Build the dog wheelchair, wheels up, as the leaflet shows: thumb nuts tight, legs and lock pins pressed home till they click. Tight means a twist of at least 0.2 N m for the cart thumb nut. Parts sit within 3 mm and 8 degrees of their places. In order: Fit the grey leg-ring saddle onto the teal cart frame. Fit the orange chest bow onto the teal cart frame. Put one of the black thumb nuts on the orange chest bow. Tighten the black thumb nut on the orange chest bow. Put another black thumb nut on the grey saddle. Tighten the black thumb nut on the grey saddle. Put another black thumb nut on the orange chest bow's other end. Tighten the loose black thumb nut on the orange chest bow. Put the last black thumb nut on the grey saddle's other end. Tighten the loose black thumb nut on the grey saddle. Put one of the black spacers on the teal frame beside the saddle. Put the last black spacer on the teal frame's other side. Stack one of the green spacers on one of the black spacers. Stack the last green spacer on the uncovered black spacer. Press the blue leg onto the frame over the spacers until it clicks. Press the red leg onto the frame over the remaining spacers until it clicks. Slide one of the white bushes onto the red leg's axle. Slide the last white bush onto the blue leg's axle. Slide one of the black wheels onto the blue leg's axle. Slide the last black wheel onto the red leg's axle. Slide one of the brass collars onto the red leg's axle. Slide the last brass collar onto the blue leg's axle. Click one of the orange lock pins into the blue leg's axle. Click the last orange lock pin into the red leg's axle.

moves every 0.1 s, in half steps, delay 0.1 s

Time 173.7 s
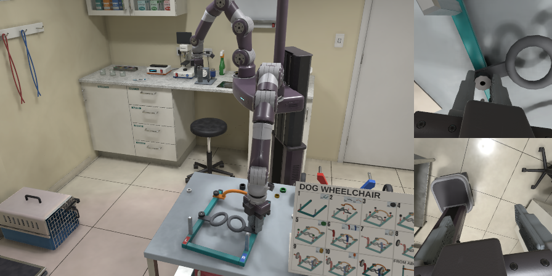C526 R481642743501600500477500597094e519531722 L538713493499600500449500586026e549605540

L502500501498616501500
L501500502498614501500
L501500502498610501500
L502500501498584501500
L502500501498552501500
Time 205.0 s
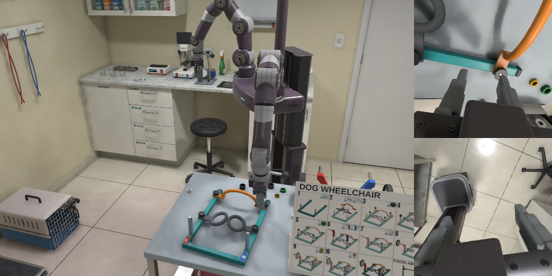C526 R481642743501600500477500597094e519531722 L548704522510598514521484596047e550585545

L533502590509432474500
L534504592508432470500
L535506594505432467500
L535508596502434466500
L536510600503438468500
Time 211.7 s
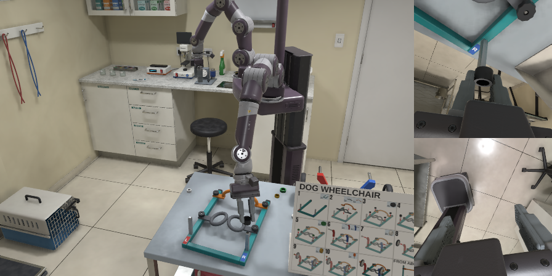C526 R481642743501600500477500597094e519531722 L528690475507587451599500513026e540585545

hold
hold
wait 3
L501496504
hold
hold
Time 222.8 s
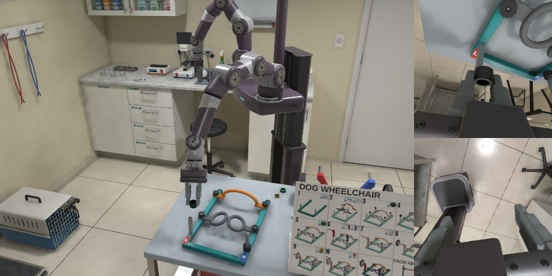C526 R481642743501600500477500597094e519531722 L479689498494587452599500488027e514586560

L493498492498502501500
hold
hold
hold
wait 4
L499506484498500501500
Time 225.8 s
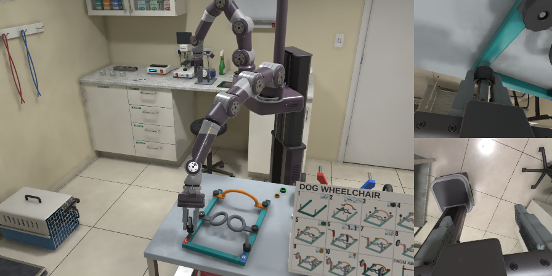C526 R481642743501600500477500597094e519531722 L477712490493586450599501487027e514614557

L501504502
L501500502
hold
L502494501
L502476501
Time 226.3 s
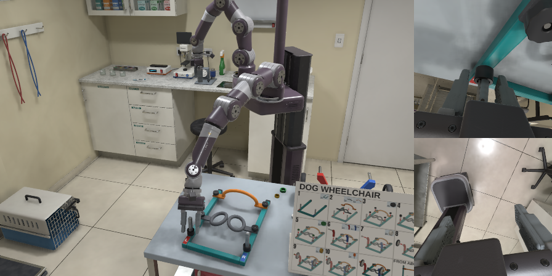C526 R481642743501600500477500597094e519531722 L477714490493586449599501487042e515616557

L502452501
L501426502
L503414503502500499505
L508416506502494501500
L514428511505488503500
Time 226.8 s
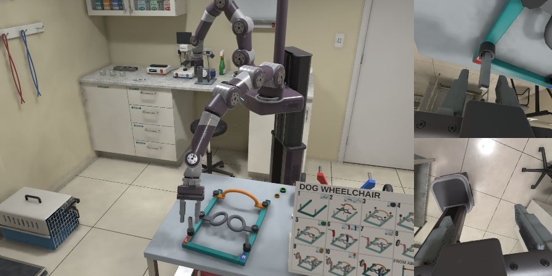C526 R481642743501600500477500597094e519531722 L477697490493586449599501488047e514597557

L532454522507482502500
L550474535509474503500
L574490551512460505500
L592496564514448506500
L600500570517438507500
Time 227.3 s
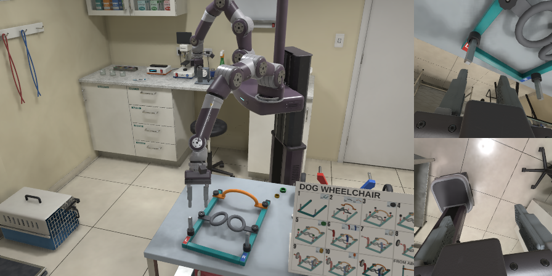C526 R481642743501600500477500597094e519531722 L490689499501589455599506515047e518582558

L601500572517432507500
L598502571516428504500
L594502568515426502500
L589504565513426502500
L586506564513428500500
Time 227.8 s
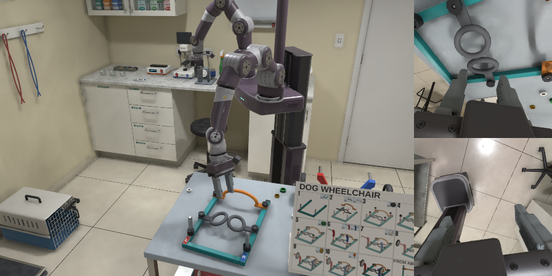C526 R481642743501600500477500597094e519531722 L513689515517595473574506567047e524574559

L584508563510428499500
L582510563510428497500
L582514563509426495500
L582518563510426493500
L582522563510428491500
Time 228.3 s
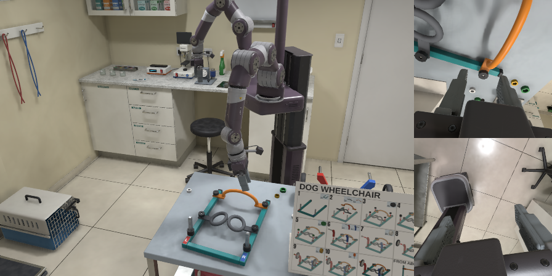C526 R481642743501600500477500597094e519531722 L535692532528596497514499599047e532572556

L582526565507428489500
L582530565507428488500
L584534565508430485500
L587536566507436483500
L582536565507442483500
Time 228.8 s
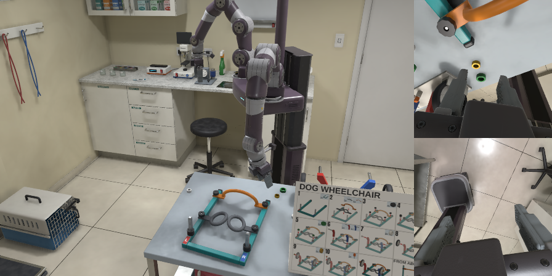C526 R481642743501600500477500597094e519531722 L558701550530592525447494584047e545580550

L577534560506452486500
L566530551504464486500
L546522536502476491500
L528512523501488496500
L516506512501494496500
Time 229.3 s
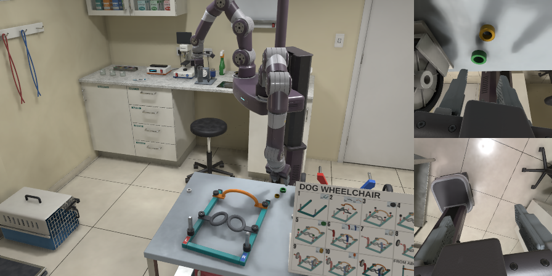C526 R481642743501600500477500597094e519531722 L578710565526587542416499554047e563591546

L510502505
L505500503
hold
hold
hold
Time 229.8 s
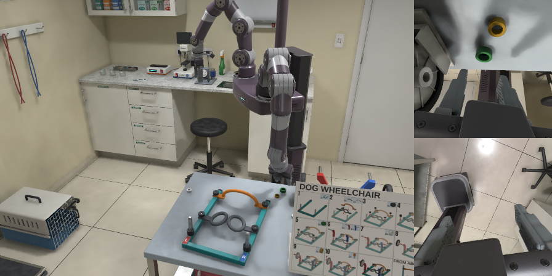C526 R481642743501600500477500597094e519531722 L579711566527586543415500553047e564592546

hold
hold
L498500501
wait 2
L500498500
hold
L500502500
L504518499498498501500
L505532496
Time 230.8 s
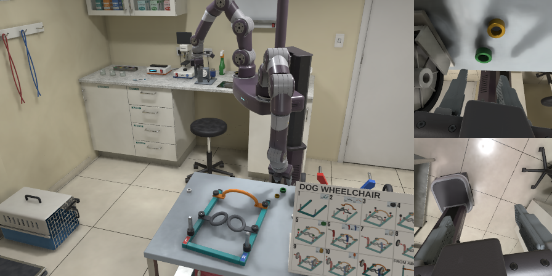C526 R481642743501600500477500597094e519531722 L579712566526586543415500553047e564594546

L505534496
L502528499
L501522502
L501516502
hold
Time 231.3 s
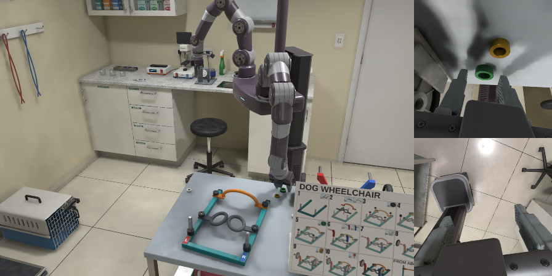C526 R481642743501600500477500597094e519531722 L580719565526587543415500552047e565600545

L500500500
hold
L500498500500500500460
L501498502500500500460
L501500502500500500460
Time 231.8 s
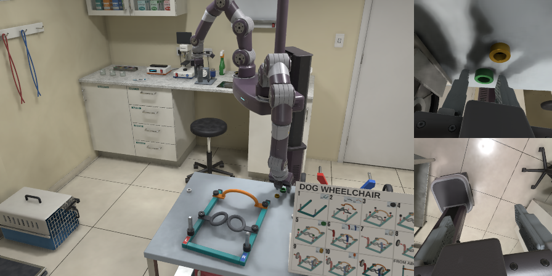C526 R481642743501600500477500597094e519531722 L580720565526587543415500552028e565601545

L501500502500500500490
L500498500500500500490
L500498500500500500490
hold
L501500502
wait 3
L501476502498504501500
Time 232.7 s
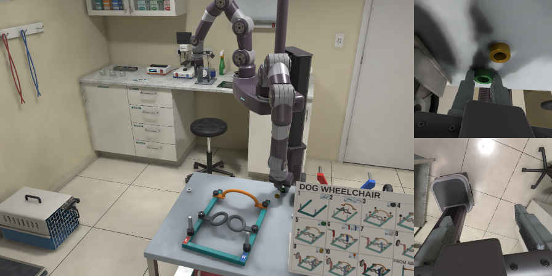C526 R481642743501600500477500597094e519531722 L580720565526587543415500552027e565601545

L498454499499508502500
L484448490499514504500
L469452480498522507500
L447458464497536511500
L427462451496548514500
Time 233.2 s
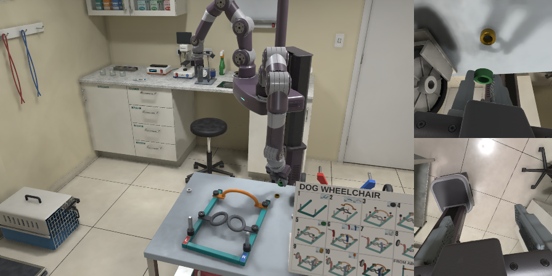C526 R481642743501600500477500597094e519531722 L573708560529589535426497568027e557587547

L416462442496558516500
L415462440494566516500
L418464441494570516500
L420466443496572514500
L421470444495572512500
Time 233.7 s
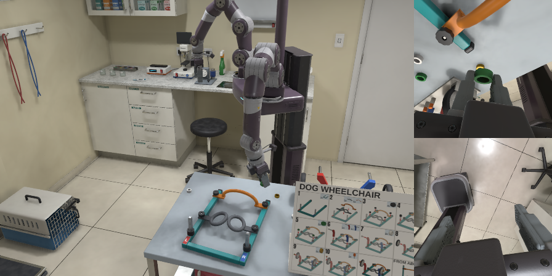C526 R481642743501600500477500597094e519531722 L552699545531594514474495596027e542578552

L423476446493572511500
L423478444492572509500
L423480444493572506500
L423484446492572502500
L421488446490572501500
